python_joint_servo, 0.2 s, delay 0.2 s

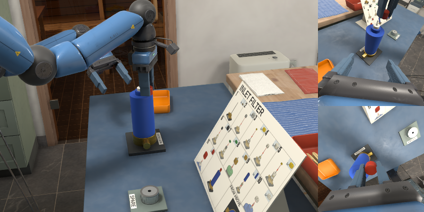R joints -32 35 74 0 -109 -130, 545 78 220, 0 0 -100, -31 -95 0, 32. L joints 33 -9 111 52 -92 104, 444 241 177, 50 -61 -62, -77 -63 0, 94. Torso joints 845. Base. Camera 527 -1035 695, 4 90 -43, 100 -7 -5
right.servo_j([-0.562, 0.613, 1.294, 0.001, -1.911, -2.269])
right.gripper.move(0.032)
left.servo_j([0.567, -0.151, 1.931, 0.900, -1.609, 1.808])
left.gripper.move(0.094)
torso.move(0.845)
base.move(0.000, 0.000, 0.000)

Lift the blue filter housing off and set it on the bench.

right.servo_j([-0.523, 0.562, 1.273, -0.004, -1.833, -2.013])
right.gripper.move(0.025)
left.servo_j([0.297, -0.092, 1.900, 0.830, -1.426, 1.999])
